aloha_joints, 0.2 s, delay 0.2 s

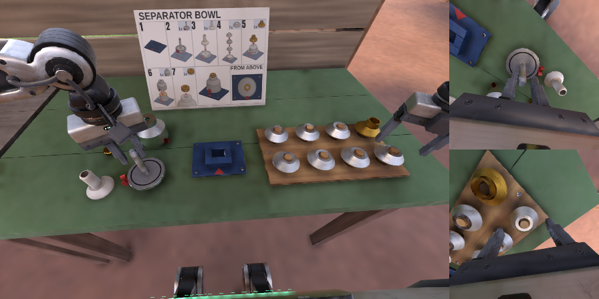R joints 105 84 -110 99 -89 85 -135, 382 -462 85, 0 0 -100, -50 -87 0, 86. L joints 92 55 -91 123 -89 90 -84, 361 193 105, 0 0 -100, -46 89 0, 28. Torso joints 377. Base. Head -3 52. Camera 115 -3 424, 62 -3 -78, -4 -100 0
[1.598, 0.956, -1.591, 2.155, -1.557, 1.564, -1.463, 0.25, 1.832, 1.466, -1.912, 1.731, -1.558, 1.486, -2.363, 0.78, 0.377, 0.000, 0.000, 0.000, -0.045, 0.902]

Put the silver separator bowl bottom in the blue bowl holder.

[1.598, 0.957, -1.590, 2.159, -1.557, 1.564, -1.460, 0.00, 1.832, 1.466, -1.912, 1.731, -1.558, 1.486, -2.363, 0.78, 0.377, 0.000, 0.000, 0.000, -0.044, 0.900]
